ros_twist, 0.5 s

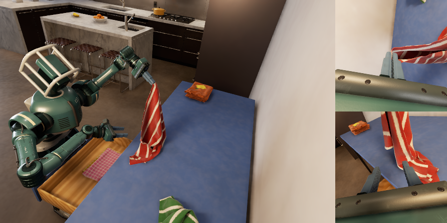R 446 52 975, 59 74 -33, 78 -62 0, 51. L 557 169 1278, 83 -20 -52, -50 12 -85, 2. Base. Camera 936 -701 1761, -25 78 -57, 93 36 10

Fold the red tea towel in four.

right_twist: {linear: {x: -0.002, y: 0.004, z: -0.010}, angular: {x: -0.01, y: 0.02, z: 0.00}}
right_gripper: {position: 0.051}
left_twist: {linear: {x: 0.000, y: 0.007, z: -0.013}, angular: {x: 0.01, y: 0.03, z: -0.01}}
left_gripper: {position: 0.000}
cmd_vel: {linear: {x: 0.000, y: 0.000}, angular: {z: 0.000}}
